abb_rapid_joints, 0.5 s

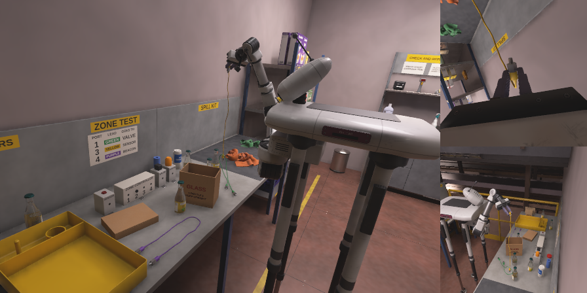R joints 72 118 -26 84 -119 113 47, 630 -269 1550, 72 -51 -46, 64 75 17, 18. Torso joints 658. Base. Camera -13 1025 1562, 43 -85 -32, -88 -48 9
MoveAbsJ [72.1,118.3,-26.0,83.6,-119.5,112.9,47.0], vmax, fine, tool0;
g_MoveTo 17.8;
Set_torso [658.4];
Set_base [0.0,0.0,0.0];

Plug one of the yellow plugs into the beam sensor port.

MoveAbsJ [72.5,117.5,-27.9,74.5,-125.3,107.8,12.5], vmax, fine, tool0;
g_MoveTo 0.0;
Set_base [-0.1,-0.2,0.0];
